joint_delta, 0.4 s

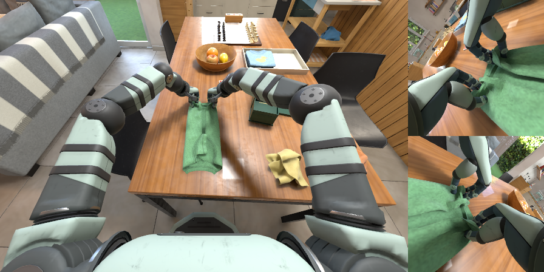R joints 107 9 52 59 30 -16 -52, 666 -38 766, -4 6 -100, 87 50 0, 13, tips 12 24 105, 18 49 106, 3 50 106, -11 48 103. L joints 95 12 81 49 50 -5 -75, 673 47 765, -4 -6 -100, -88 47 0, 16, tips 12 -22 104, 18 -50 106, 4 -51 105, -11 -50 102. Torso joints 549. Base. Head 0 55. Camera 125 0 1271, 57 0 -82, 0 -100 0

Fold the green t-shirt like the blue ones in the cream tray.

R499507500514498510501487t500510499i500490498m500492500r500492499 L497510501518500508505484t501494500i500509500m500507500r500509500 B500500500
